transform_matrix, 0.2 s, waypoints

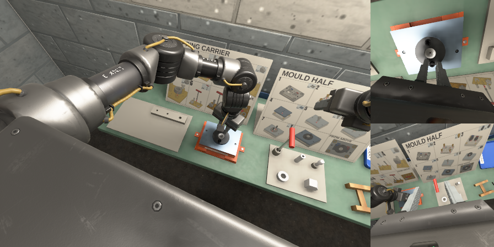R 510 -200 364, 57 3 -82, 6 -100 0, 60. L 522 41 75, 0 1 -100, 32 95 1, 20. Base. Head 25 58. Camera 113 29 730, 48 22 -85, 42 -91 0
right matrix: 0.819 0.056 0.572 0.510 0.045 -0.998 0.033 -0.200 0.573 -0.001 -0.820 0.364; gripper: 0.060
left matrix: -0.947 0.320 0.000 0.522 0.320 0.947 0.005 0.041 0.001 0.005 -1.000 0.075; gripper: 0.020
base: 0.000 0.000 0.000
head: 0.432 1.017

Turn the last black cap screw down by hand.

left matrix: -0.948 0.320 0.000 0.522 0.320 0.948 0.005 0.040 0.001 0.004 -1.000 0.075; gripper: 0.000
head: 0.430 1.017
